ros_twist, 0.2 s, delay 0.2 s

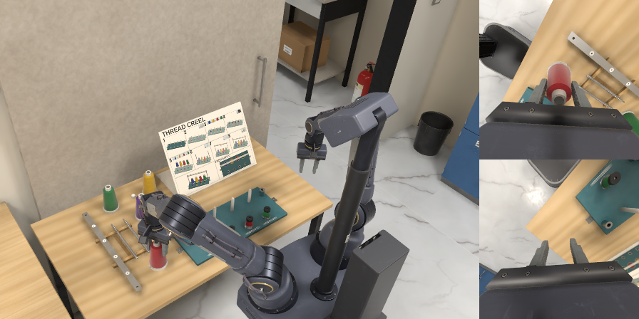R 393 -333 181, 0 0 -100, 64 77 0, 43. L 420 352 137, 0 0 -100, 87 50 0, 48. Base. Camera -527 848 1436, 58 -51 -64, -62 -78 7

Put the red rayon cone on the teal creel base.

right_twist: {linear: {x: 0.010, y: -0.005, z: -0.006}, angular: {x: 0.00, y: 0.01, z: 0.00}}
right_gripper: {position: 0.043}
left_twist: {linear: {x: 0.010, y: -0.005, z: -0.002}, angular: {x: 0.00, y: 0.01, z: 0.00}}
left_gripper: {position: 0.033}
cmd_vel: {linear: {x: 0.210, y: -0.085}, angular: {z: 0.01}}
